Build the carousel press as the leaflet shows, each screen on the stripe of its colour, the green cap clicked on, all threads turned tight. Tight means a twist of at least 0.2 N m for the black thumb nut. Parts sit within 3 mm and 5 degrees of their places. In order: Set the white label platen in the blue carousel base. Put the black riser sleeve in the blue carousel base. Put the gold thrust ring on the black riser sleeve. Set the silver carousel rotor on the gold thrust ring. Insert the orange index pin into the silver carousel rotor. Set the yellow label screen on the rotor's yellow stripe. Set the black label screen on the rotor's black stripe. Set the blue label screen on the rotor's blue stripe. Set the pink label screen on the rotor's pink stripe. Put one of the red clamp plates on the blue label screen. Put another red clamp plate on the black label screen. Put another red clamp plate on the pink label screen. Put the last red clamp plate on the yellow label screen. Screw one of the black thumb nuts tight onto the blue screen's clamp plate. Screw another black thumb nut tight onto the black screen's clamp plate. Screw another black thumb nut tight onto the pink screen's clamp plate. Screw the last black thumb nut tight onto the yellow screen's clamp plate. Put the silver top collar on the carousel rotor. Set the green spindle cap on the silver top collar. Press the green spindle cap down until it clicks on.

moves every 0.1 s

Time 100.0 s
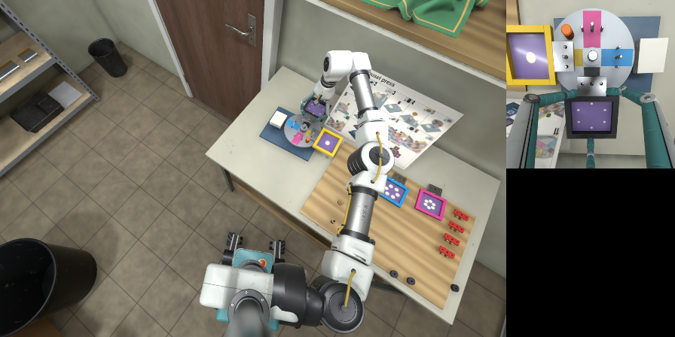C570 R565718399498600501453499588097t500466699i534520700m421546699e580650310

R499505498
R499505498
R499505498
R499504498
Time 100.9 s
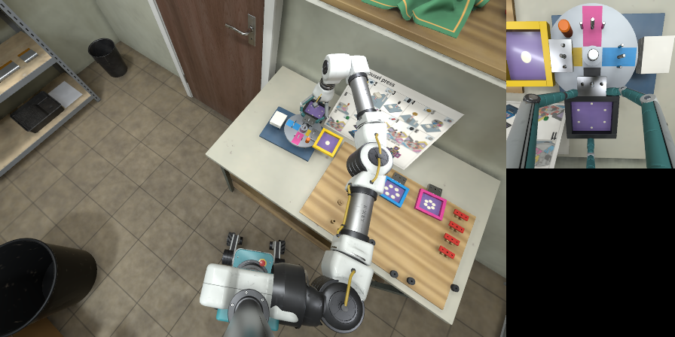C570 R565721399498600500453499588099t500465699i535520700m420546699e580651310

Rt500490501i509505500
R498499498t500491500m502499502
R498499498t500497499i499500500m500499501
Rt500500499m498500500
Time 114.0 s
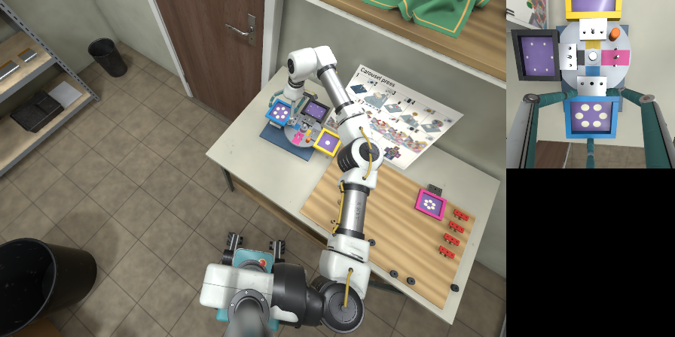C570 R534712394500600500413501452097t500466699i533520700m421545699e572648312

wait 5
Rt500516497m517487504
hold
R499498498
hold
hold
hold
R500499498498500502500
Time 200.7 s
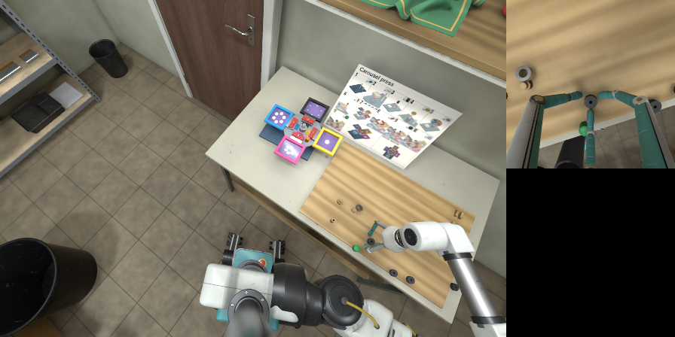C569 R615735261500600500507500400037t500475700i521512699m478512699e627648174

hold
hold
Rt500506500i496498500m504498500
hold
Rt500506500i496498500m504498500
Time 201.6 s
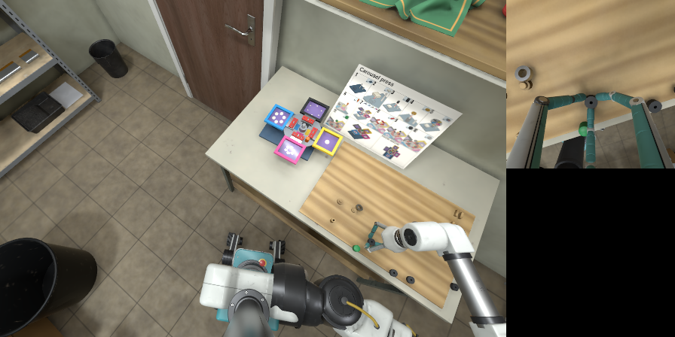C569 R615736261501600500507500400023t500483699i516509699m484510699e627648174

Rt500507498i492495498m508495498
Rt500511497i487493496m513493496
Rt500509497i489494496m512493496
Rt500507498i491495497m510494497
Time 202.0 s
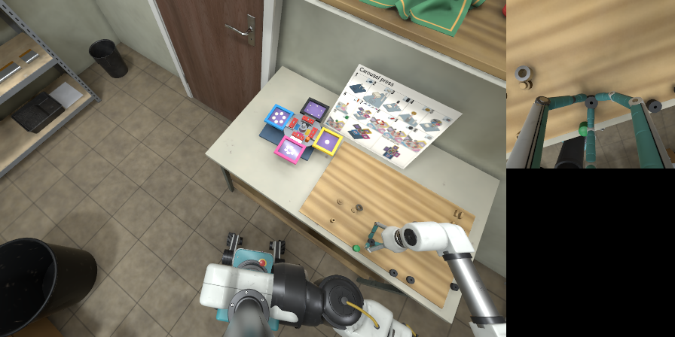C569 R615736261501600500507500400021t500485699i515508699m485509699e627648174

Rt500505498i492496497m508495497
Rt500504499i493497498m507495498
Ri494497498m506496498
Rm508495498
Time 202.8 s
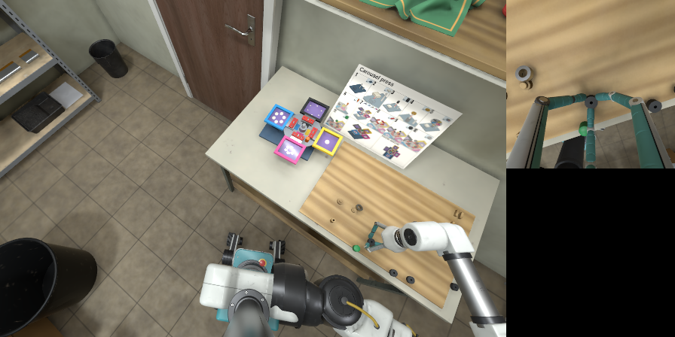C569 R615735261501600500507500400022t500484699i515509699m484509699e627648174

R490474515500499500500i495498498
R482467529500497500500t500503499e517509531
R473468546500490500500
R466473559500481500500t500504499i494497498m507496497
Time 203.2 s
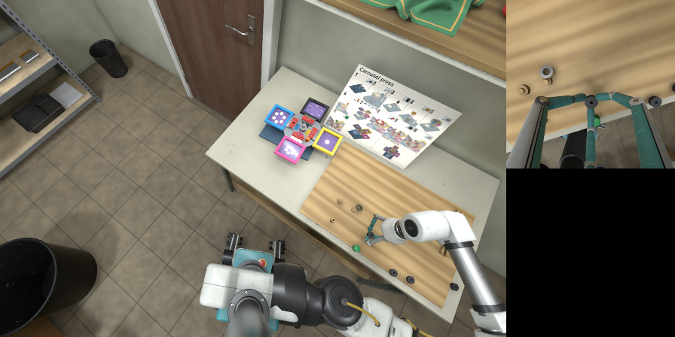C569 R610726269500600501510500401022t500484699i515509699m484510699e631650183

R461480567500468500500t500505499i493497498m508495497
R458484569500457500500i492497498
R459487568500447500500t500506498m509495497
R460488566500441500500m508495498
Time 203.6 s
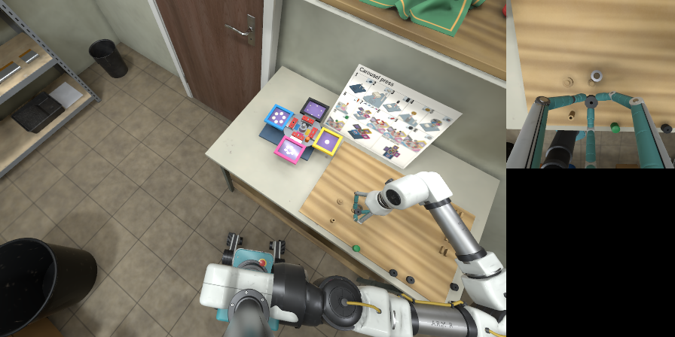C569 R597721291500600500551500414022t500484699i515509699m485509699e639653213

R461488564500437500500t500505499i493497498m507496498
R461488564500436500500
R461488564500436500500e488503578
R461488563501436500500t500503499i494497498
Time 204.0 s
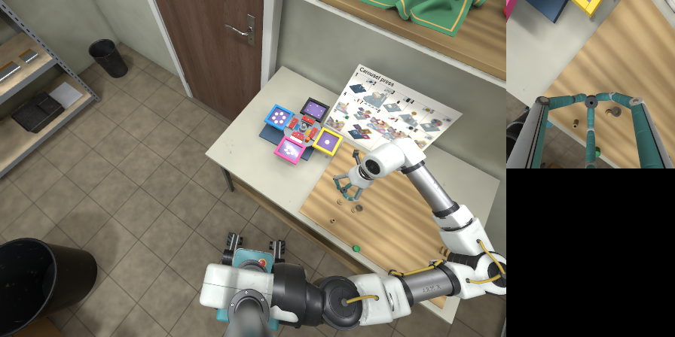C569 R585717312500600499595500469022t500484699i515509699m484510699e637656242

R462488563501435500500t500502499i495498499m506497498
R462488563501435500500i496498499m505497498
R462488563501435500500
R462488564501435500500i495498498m506497498
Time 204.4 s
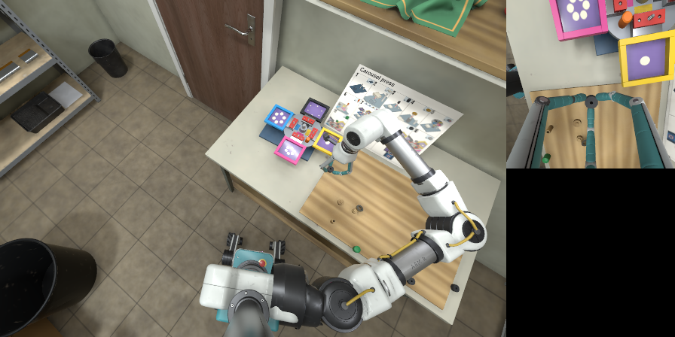C569 R574714330500600499594500533022t500484699i515509699m484510699e629655266

R462488563501435500500t500504499i493497498m508496498
R462488563501435500500t500505499i492497498m508495497e458492557
R461488565501437500500i492496498m509495497e454489554
R460487567501441500500m508496497
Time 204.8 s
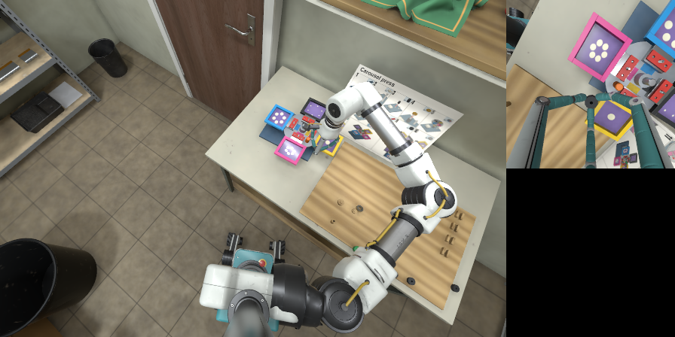C570 R562710351500600499548501588022t500484699i515509699m484509699e615653286

R459488569501450500500t500504499i494497498m507497498
R459489569501460499500t500503499i494498498m506497498
R461496564501474499500t500502499i495499498m505497498
R466502556502485499500
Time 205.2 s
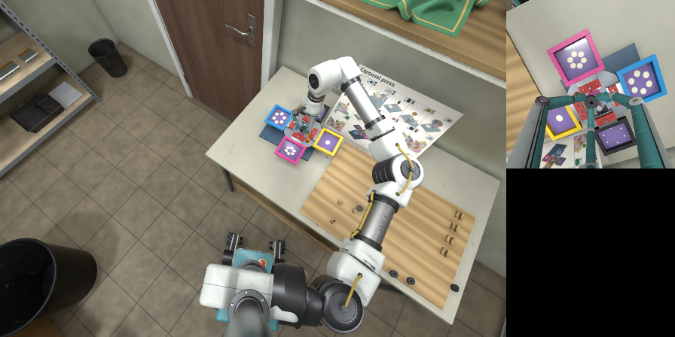C570 R547707376500600499491501600022t500484699i515509699m484510699e594649303

R476509540502493500500m506497498
R486513523t500506499i492496498m510495497
R494511510501498500500t500507498i490495497m512494496
Rt500507498i489494497
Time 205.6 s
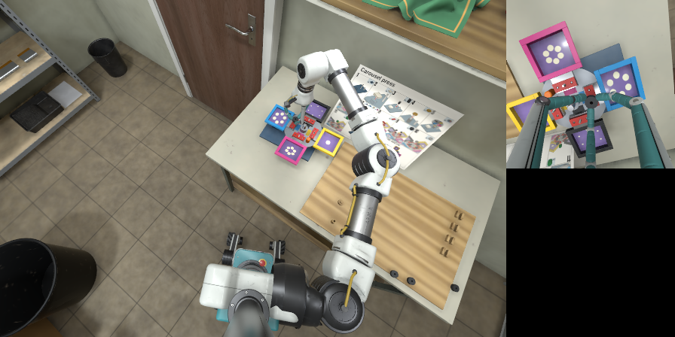C570 R542711387500600500485500599021t500484699i515509699m485509699e583650308

Rt500506498i490495497m510495497
R499499499501500500500t500505499i492496497m509495497
Rt500504499i492497497m508495497
Ri493498498m508496498
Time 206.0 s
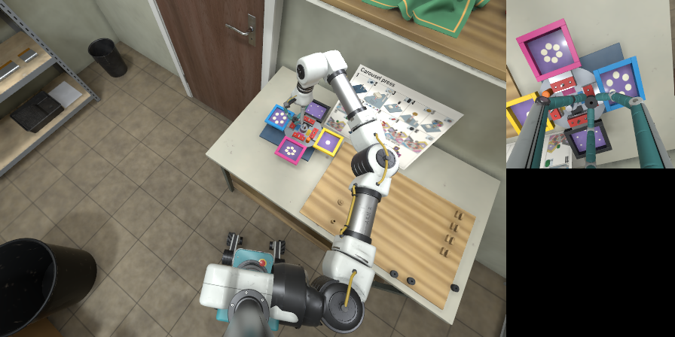C570 R542711387500600500484500599021t500484699i515509699m484509699e583650309

Rt500503499i494498498m507496498
Rm507497498
hold
hold
Rm508496497
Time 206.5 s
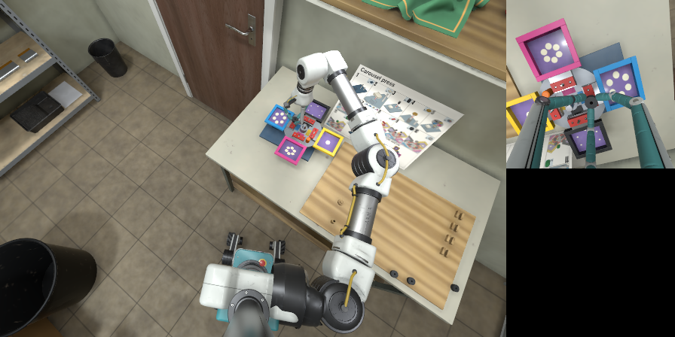C570 R542711387500600500484500599022t500484699i515509699m484510699e583650309

hold
hold
R499499499500499500500t500504499i493497498m509496497
R499500499500497500500t500505499i492497498m509495497
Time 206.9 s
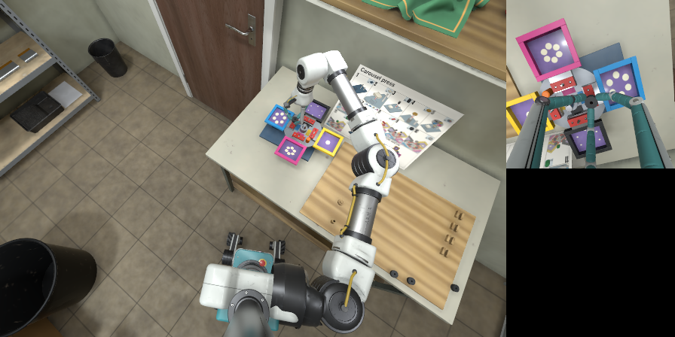C570 R542711387500600500484500599022t500484699i515509699m485510699e583650309

R499501499500495500500
R500501498500493500500m508496498
R500502498500494500500t500504499i493497498
R500502498t500503499i494498498m507496498
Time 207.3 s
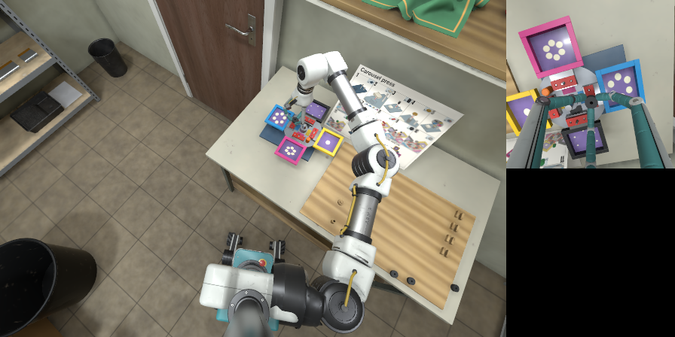C570 R542712387500600500478500597022t500484699i515509699m484510699e584650308

R499504499t500502499m506497498
R499504499i495499499
R499505499i496499499m505497499
R499505499t500504499i494498498m508496497
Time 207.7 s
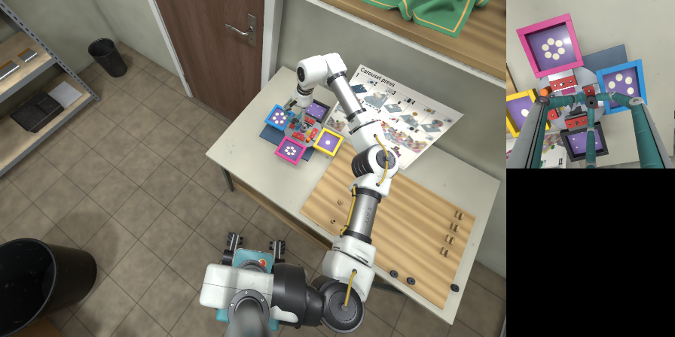C570 R542714387500600500476500597022t500484699i515509699m484510699e584651308

R499504499i493497498
hold
Rt500504499
Rt500505499i492497498m509495498
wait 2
R499500499500509499500t500504499i493497498m508496497
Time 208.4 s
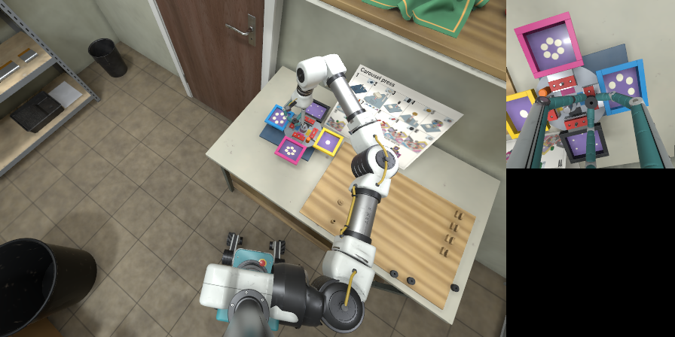C570 R542715388500600500477500597022t500484699i515509699m484509699e584652309

R498500499500522499500t500503499i494498498m507497497
R498500499500542499500t500502499i495499498m505497498
R498500499500559500500t500502500i495500499
R498499499500571500500t500503499i493499498m507494497
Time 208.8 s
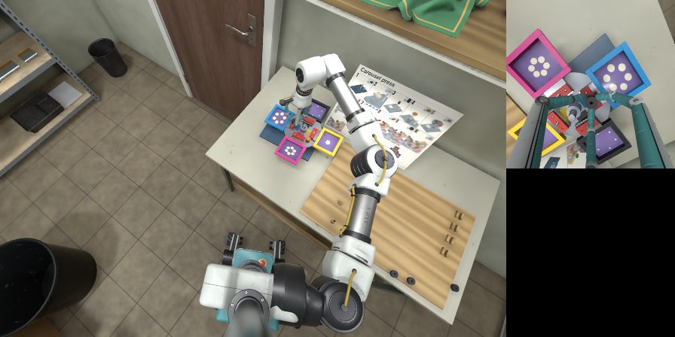C570 R542715388500600500524500597022t500484699i515509699m485510699e583652309

R498499499501576500500t500506498i489497497m510493496
R498499499501578500500m509493497
R498499499501579500500t500505499m509493497
R498499499500579500500i488497497m510492497
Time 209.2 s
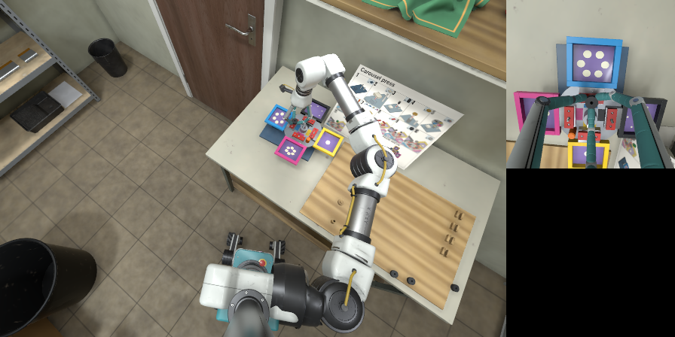C570 R542715388500600500585499553021t500485699i515509699m485510698e583652309

R498499499500578500500
R498499499500578500500i489498497m508493497
R499499499500578500500t500504499i490499498m507493498
R499499500500579500500t500503499i491499498m506494498
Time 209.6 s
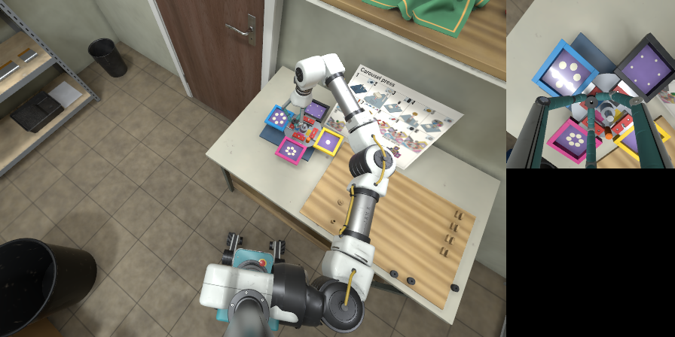C570 R541715388500600500590500457021t500484699i516509699m485510699e582653309

R499499500500579500500i492500498m505494498
R499500499500579499500t500502499i493500498m505495498
R499499499500578499500m504495498
R499499499500578499500m505495498
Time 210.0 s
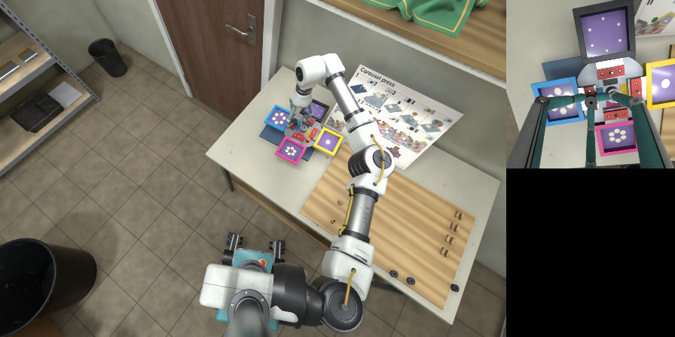C570 R542715388500600499523499403022t500483699i515509699m485509699e582653309

R500499499501578500500t500505499i491499498m508494497
R500499499501578500500t500507498i489498497m510493496
R500499498501578500500i488497497
R499499498500579500500m509493497
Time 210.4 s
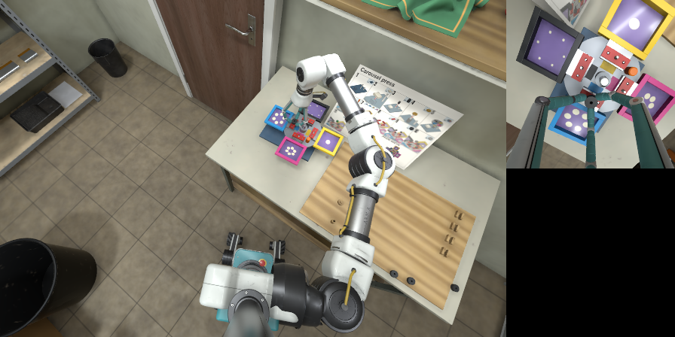C570 R542715388500600500440500420021t500484699i515508699m485509699e582654309

R499499498500579500500i489498497
R499499498500579500500t500506499i490499497
R499499498500578500500t500505499m508494497
R498499498500578500500t500504499i492500498m506495498
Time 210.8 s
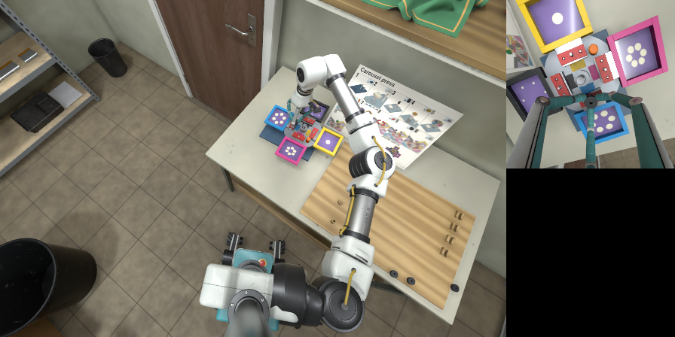C570 R542715388500600500400500497021t500484699i515509699m485509699e583654309

R498499498500578500500t500503499i493500498
R498499498500579500500i494500499m505496498
R498499498500575500500t500503499i495500499
R499499498500554500500m506496498
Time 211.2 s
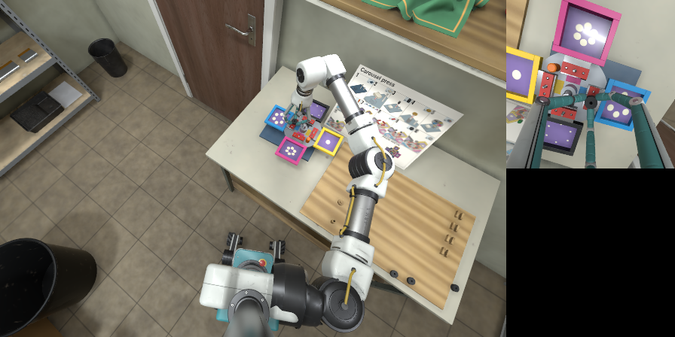C570 R542715387500600500433500574022t500484699i515509699m484509699e583655309

R499499499i494500498m508495497
R499499499500511500500t500504499i493499498
Rm509494497
Rt500505499i491498498
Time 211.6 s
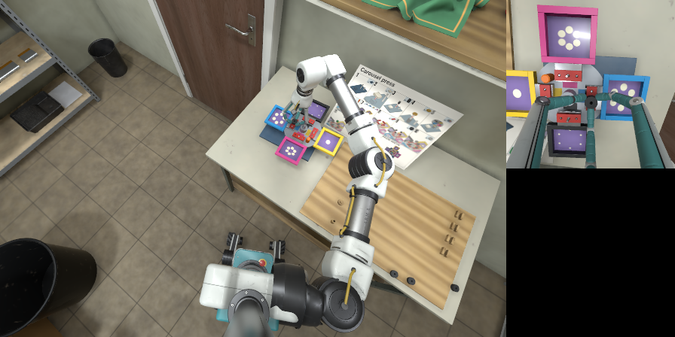C570 R542715387500600500446500584022t500484699i515509699m484509699e583655309

hold
R499499499500498499500t500502500i496499499m505497499
R499498499500494499500t500499500i501500500m501500500
R499497499500480499500i501501500m499500500
R498497499500460500500t500498500i501501500m499501500
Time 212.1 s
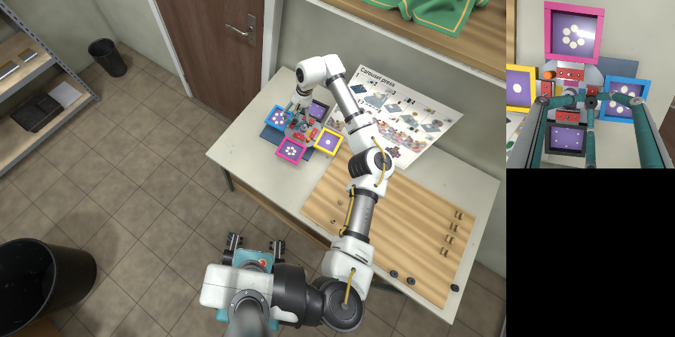C570 R542715387501600500436500577025t500483699i516510699m483510699e583655309

R498498500500442500500t500498500i502501500m498501500
R498498500500431500500t500497500m498502500
R498499500500427500500
R499499499500426500500t500497500i501501500
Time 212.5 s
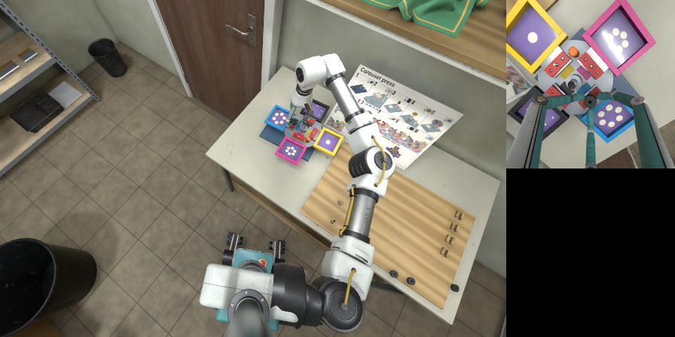C570 R542714387500600500403500522029t500480699i518510699m481512699e583654309

R499499499500426500500i502501500
R499499499500426500500
R499499499500426500500
R499499499500427500500
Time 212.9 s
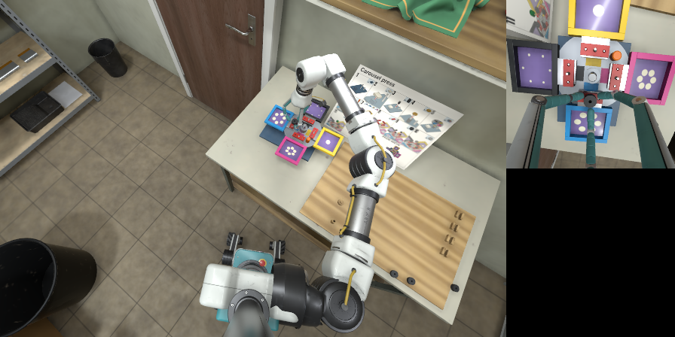C570 R542715388500600500425500434032t500478699i520511699m480512699e583654309

R499499499500427499500
R499498499500426499500
R499498499500426500500
R498498499500426500500
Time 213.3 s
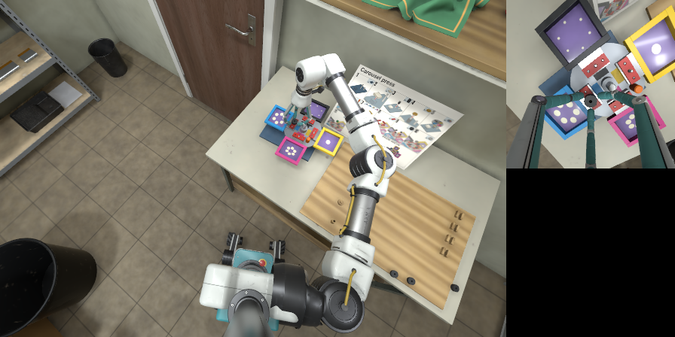C570 R542714388500600500499500400032t500478699i520511699m480512699e583653309

R499499499500426500500
R499499499500426500500
R499499499500426500500
R499498499500426500500
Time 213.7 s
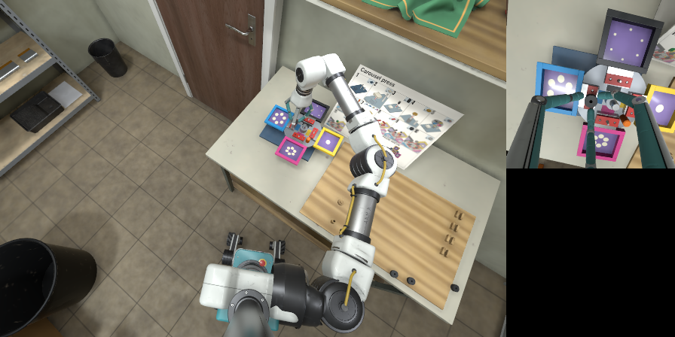C570 R542715388500600500566500425032t500478699i520511699m480512699e583652309

R499498499500426500500
R499498499500426500500
R499499499500426500500
R499499499500426500500
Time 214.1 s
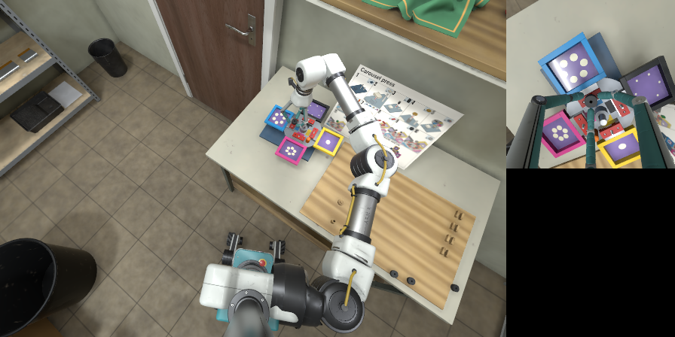C570 R542714388500600500600500510032t500478699i520511699m480512699e583652309

R499499499500426500500
R499499498500426500500
R499499498499426500500
R499499499499426500500
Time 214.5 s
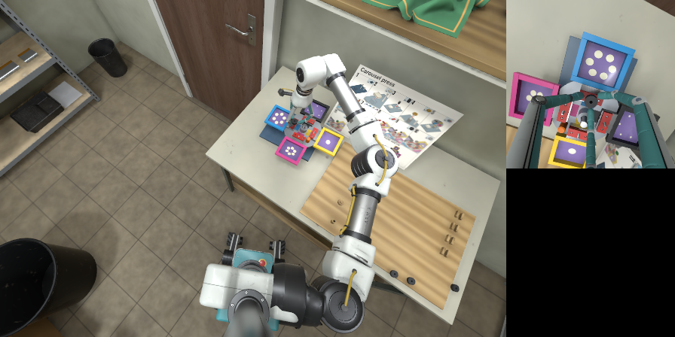C570 R542715387500600500559500581032t500478699i520511699m480512699e583651309

R499499499500426500500
R498499499500426500500
R499500499500439500500
R499499499500461500500
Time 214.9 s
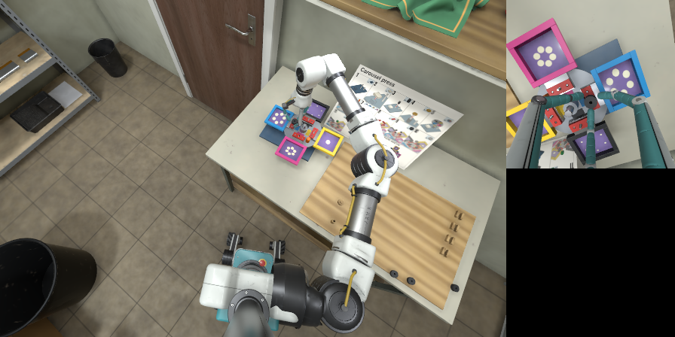C570 R542715388500600500486500599032t500478699i520511699m480512699e583651309

hold
hold
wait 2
R499499499500501499500t500503500i498499500m501499500
R499499499500502499500t500505500i497498500m503498500
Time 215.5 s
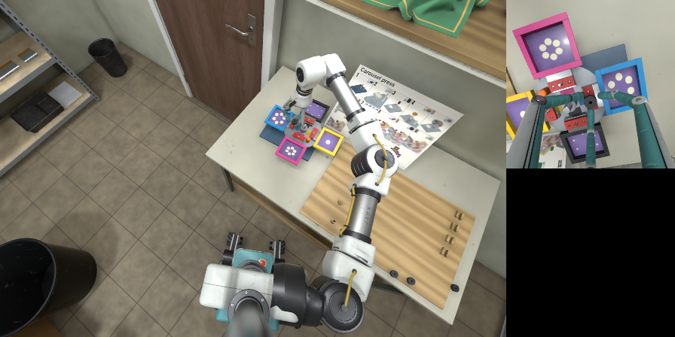C570 R542715388500600500477500597032t500478699i519511699m481512699e583651309

R499499499500504500500i497498500
R499499499500509500500i497498500m503498500
R499499499500527500500t500505499i495497499m505497499
R498499499500548500500t500509497i490494497m510494497
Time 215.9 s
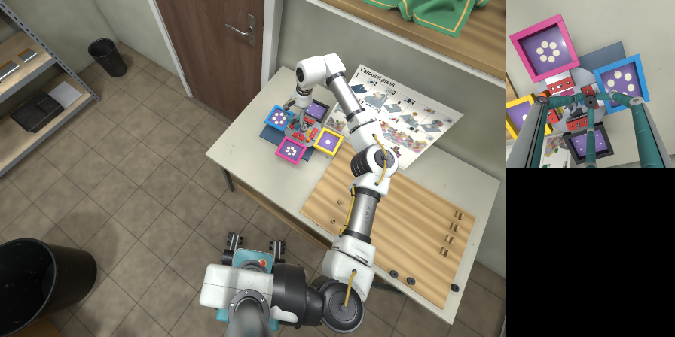C570 R542715388500600500488500599024t500483700i516509699m484510699e583651309

R498499499501564500500t500507497i492496497m507495497
R498499499501571500500t500506498
R499498499501574500500t500505499i494498498m505495498
R499498499500574500500i494497498m506494498
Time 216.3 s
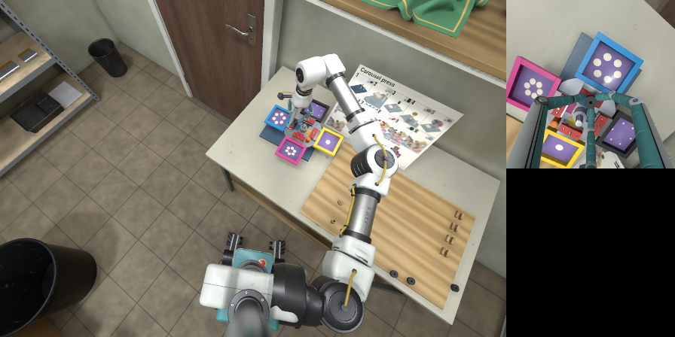C570 R542715388500600500559500581022t500483699i515508699m485510699e583651309

R499498499500574500500t500506498i493496497m507494497
R499498498500574500500i493496498
R498498498500574500500i493497498m507494498e498506501
R499498498500574500500i492497497
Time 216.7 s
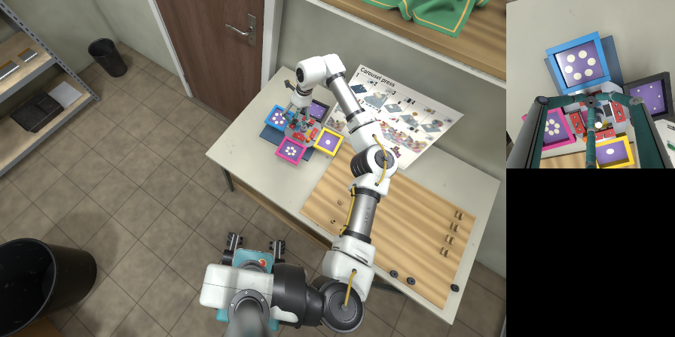C570 R542715387500600500600500510022t500484699i515508699m485510699e583652309

R498498499500574499500t500507498i490496497m507493497
R499498499500575499500m508493497
R498498499500575499500
R499498498501574500500
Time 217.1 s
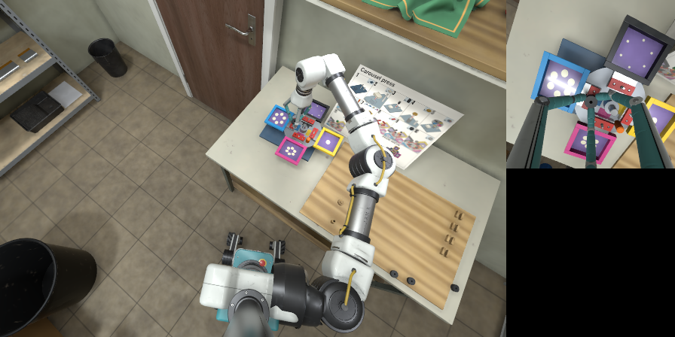C570 R542715387500600500580499440022t500484699i515508699m485510699e583653309

R499498498501574500500m507493497
R499498498501574500500
R499498499500574500500
R498498499500574500500
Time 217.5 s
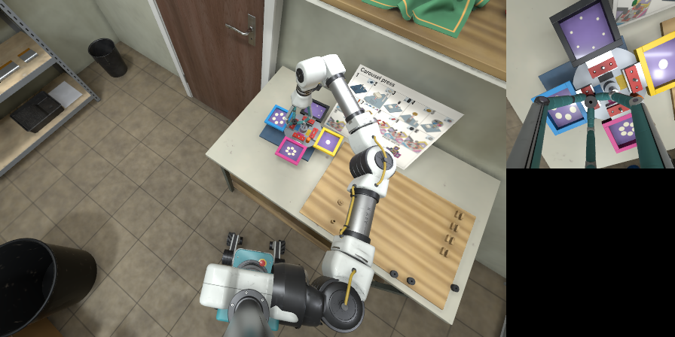C570 R542715387500600500498500400022t500483699i515508699m485509699e583654309

R498498499500574500500
R498498498500574500500
R498498498500574500500
R498498498500575500500
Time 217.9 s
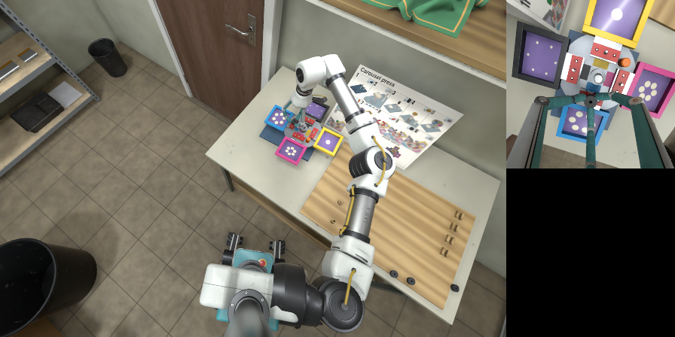C570 R542715387500600500424500434022t500483699i515508699m485509699e583654309

R498498499500575500500
R498498499500574500500
R499498499500574500500t500507498i492497497
R499498499500574500500
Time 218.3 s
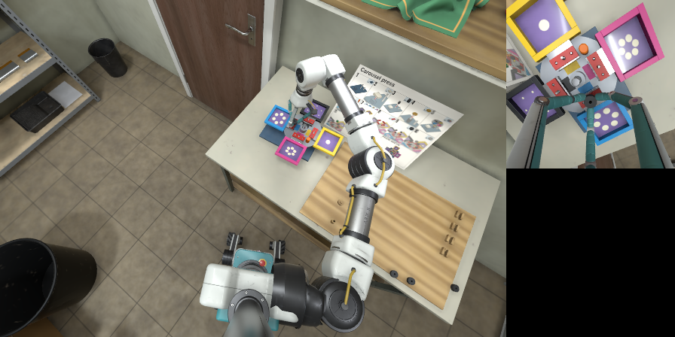C570 R541715387500600500400500503022t500483699i515508699m485509699e583655309

R499498499500574499500
R499498499500570500500
R498498499500551500500
R499498499500529500500
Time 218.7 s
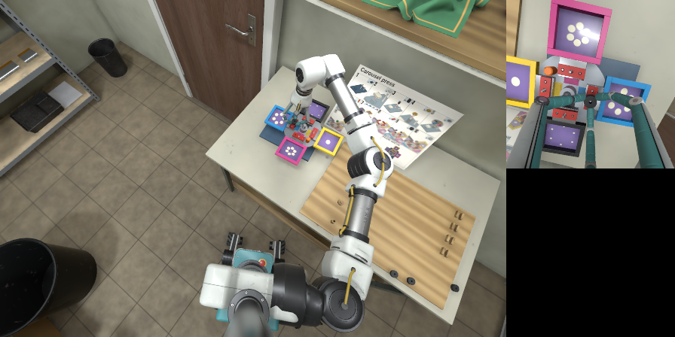C570 R542715387500600500433500575022t500483699i515508699m484509699e582656309

hold
hold
hold
hold
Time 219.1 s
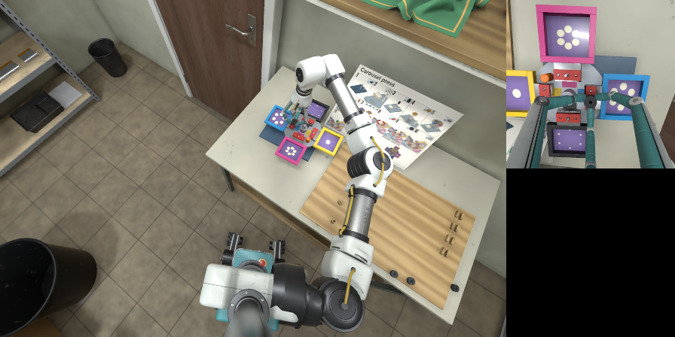C570 R542715388500600500446500584022t500483699i515508699m484509699e582656309

R499497498500496500500t500504499i495498499m504497499
R499496498500489500500t500499500i499500500m500500501
R499496499500470500500i501500500m499500500
R499497499500450500500t500498500i502500500m499501500
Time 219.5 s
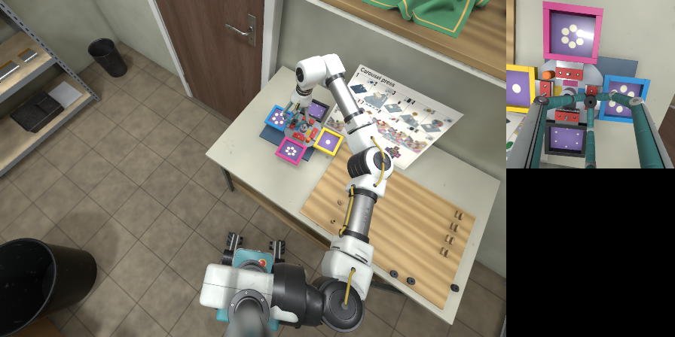C570 R542715387500600500441500580024t500482699i515509699m483509700e582655309

R499498499500435500500t500498500i502500500m499501499
R499498499500429500500t500498500i502501500
R499498499500427500500
R499499499500427500500t500498500m499501500
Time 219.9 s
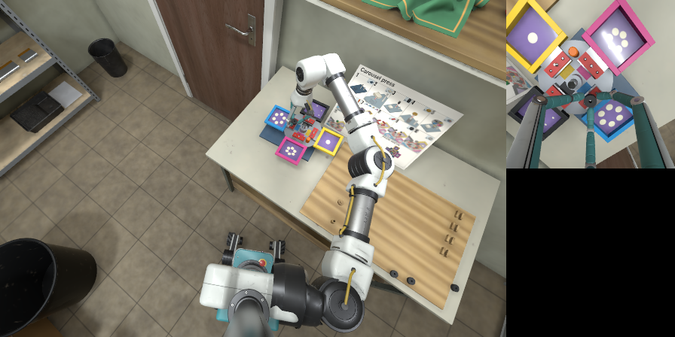C570 R542714388500600500401500512028t500479699i518510699m482510699e582654309

R499499499500426500500i501501500m499501500
R499499499500426500500i501501500
R498499499500426500500t500499500i501501500m499501500
R498499499500426500500
